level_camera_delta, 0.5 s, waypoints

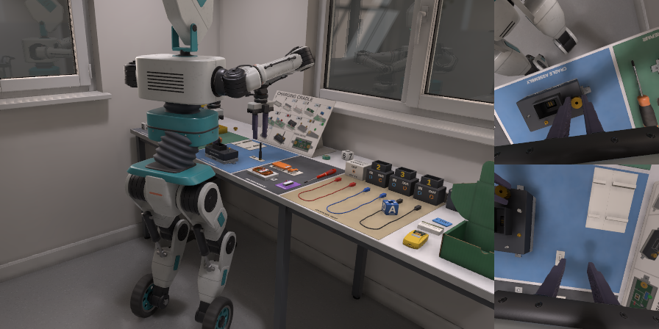R 70 513 1928, 0 100 0, 77 0 64, 48. L -154 541 1914, -1 100 0, -47 0 88, 22. Base. Camera 614, 1 32 95, 100 -2 0

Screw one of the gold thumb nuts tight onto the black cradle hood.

R500500500500500500500 L501500501500556499512 B500500500
